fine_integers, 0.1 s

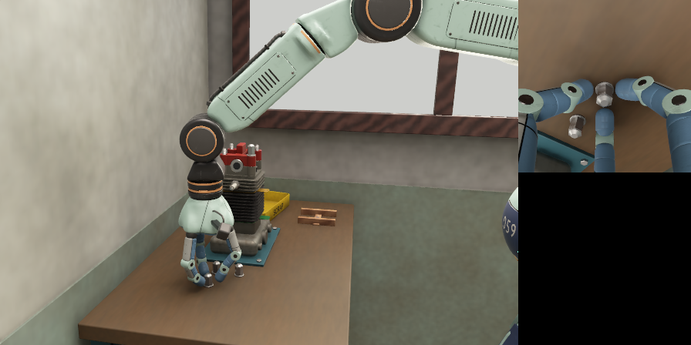R 631 16 23, -1 -1 -100, 100 -7 -1, 24, tips 0 -20 146, 18 10 146, -17 10 147. Base. Camera 520 792 411, 2 -97 -25, -100 -3 1
63080,1554,2317,22943,21410,-228,2433,0,-2030,14634,1763,962,14640,-1735,1016,14673,0,0,0

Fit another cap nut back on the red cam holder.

63079,1556,2328,22932,21422,-228,1506,0,-1630,14634,1363,762,14640,-1235,716,14673,6,0,0
